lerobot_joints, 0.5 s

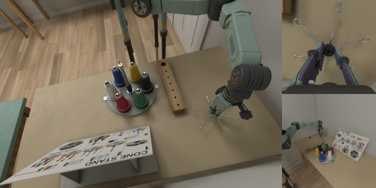R joints -56 96 92 77 83 90 -35, 803 183 61, 0 0 -100, -25 97 0, 25. Torso joints 600. Base. Camera 973 -106 646, -50 -2 -87, 18 97 -13
{"j1.pos": -56.2, "j2.pos": 96.1, "j3.pos": 91.8, "j4.pos": 77.1, "j5.pos": 83.5, "j6.pos": 89.6, "j7.pos": -35.2, "grip.pos": 21, "t1.pos": 600.4, "forward.pos": 0.0, "left.pos": 0.0, "turn_left.pos": 0.0}

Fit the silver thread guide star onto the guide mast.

{"j1.pos": -57.3, "j2.pos": 103.7, "j3.pos": 83.3, "j4.pos": 89.9, "j5.pos": 76.0, "j6.pos": 96.6, "j7.pos": -42.1, "grip.pos": 0, "t1.pos": 599.4, "forward.pos": -0.2, "left.pos": 0.0, "turn_left.pos": 0.0}
